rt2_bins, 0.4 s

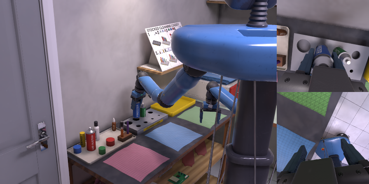R 528 69 92, 0 0 -100, 0 -100 0, 94. L 613 542 128, 14 21 -97, 81 -59 0, 47. Base. Camera -1204 334 938, 93 10 -36, 11 -99 0

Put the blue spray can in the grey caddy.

0 128 128 128 128 128 128 0 129 128 123 128 128 128 155 128 128 128
